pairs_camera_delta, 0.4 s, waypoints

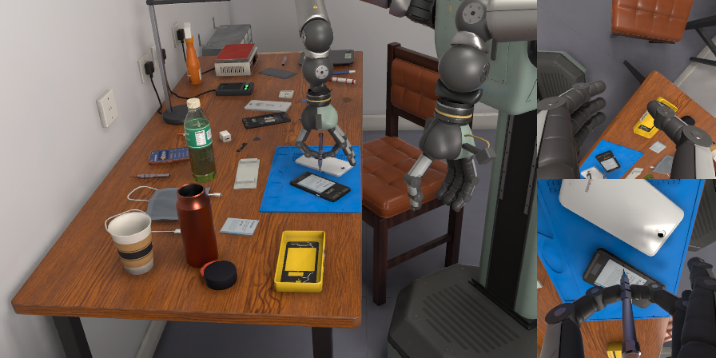R 135 -54 1494, 7 91 41, 99 -2 -14, 5, tips 0 -13 129, 23 81 144, 0 10 131, -23 81 144. L 289 34 1012, -8 90 42, -91 10 -40, 52, tips 0 36 145, 23 -34 146, 0 -34 146, -23 -34 146. Base. Camera 770, -8 -87 -49

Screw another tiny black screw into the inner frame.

R: position x=+0 y=-2 z=+3 rotation rx=-4.2 ry=-44.9 rz=-25.8 grip=-5 thumb thumb_x=+0 thumb_y=+22 thumb_z=-17 index index_x=+0 index_y=+1 index_z=+0 middle middle_x=+0 middle_y=-33 middle_z=-33 ring ring_x=+0 ring_y=+1 ring_z=+0 | L: position x=+0 y=+0 z=+1 grip=+1 thumb thumb_x=+0 thumb_y=+0 thumb_z=+0 index index_x=+0 index_y=+0 index_z=+0 middle middle_x=+0 middle_y=+0 middle_z=+0 ring ring_x=+0 ring_y=+0 ring_z=+0 | base forward=+0 left=+0 turn_left=+0.0
